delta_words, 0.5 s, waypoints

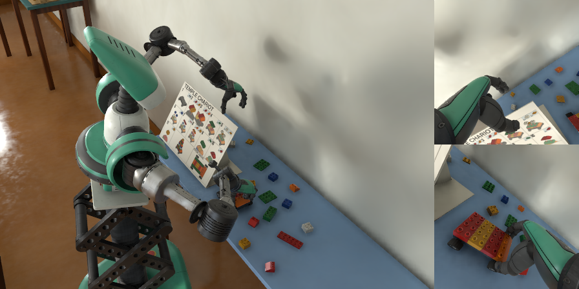R 128 1237 1187, -1 100 1, 83 0 56, 62, tips 15 9 124, 23 86 125, 6 86 125, -10 43 56, -22 42 51. L 88 953 1416, -1 100 0, -82 -1 -57, 74, tips 15 -2 124, 24 -91 125, 7 -91 125, -10 -41 66, -22 -40 59. Base. Camera 1285, 2 63 78, 100 -3 0

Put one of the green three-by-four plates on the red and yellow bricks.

R up 35 open 14t500492500i500506500m500507500r500497507l500498505 L right 0 open 1t500500500i500500500m500500500r500500500l500500499 B500500500
